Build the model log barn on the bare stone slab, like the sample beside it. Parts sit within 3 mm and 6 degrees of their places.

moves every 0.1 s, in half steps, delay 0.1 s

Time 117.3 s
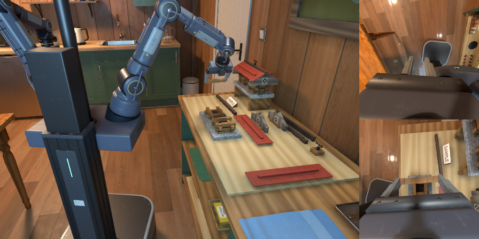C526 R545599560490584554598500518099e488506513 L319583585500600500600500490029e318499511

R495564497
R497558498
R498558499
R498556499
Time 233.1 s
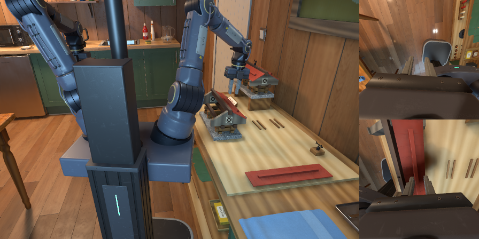C526 R565604537494600499599506516025e516504496 L379583535500600500600500490029e378499461

R501496498500500493500
R501498498501500496500
R501498498501500496500
hold
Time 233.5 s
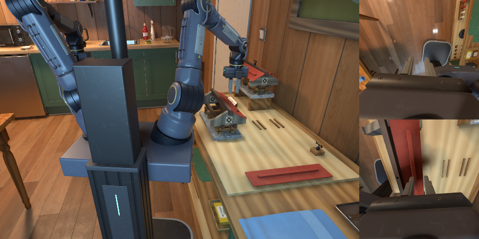C526 R566603537499600500599501516025e515503495 L379583535500600500600500490029e378499461

hold
hold
B499500495
B494500482
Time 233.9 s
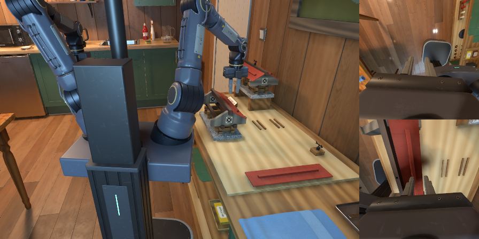C526 R566603536500600500599500516025e515503495 L379583535500600500599500490029e378499461

B489501464
B484502449
B481502438
B480502438
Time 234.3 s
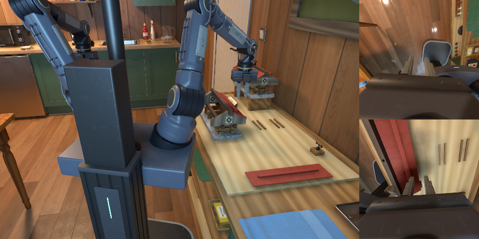C526 R576603514500600500600500502025e519503480 L390583538500600500597500477029e379499465

B482501444
B487501456
B493501474
hold
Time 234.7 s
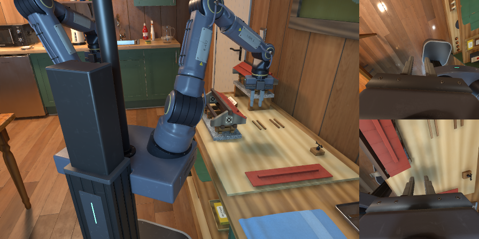C526 R582603492500600500599500489025e521503465 L401583540500600500593500464029e381499469

hold
hold
hold
hold
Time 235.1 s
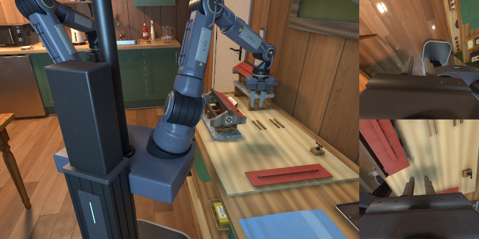C526 R582603492500600500599500489025e521503466 L401583540500600500593500464029e380499469

R497504483500508500503
R495512468500516500500
R494520448500528500500
R493524435500536500500
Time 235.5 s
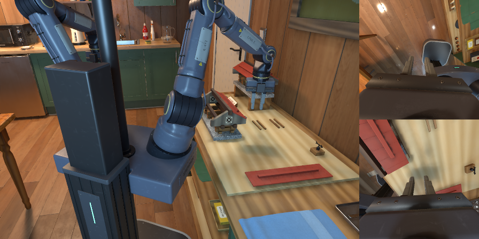C526 R581606487500600500598500479025e521502464 L401583540500600500593500464029e381499469

R492528427500540500500
R492528427500540500500e502496489
R492528427500540500500e504498493
R493528425500540500500e509500494
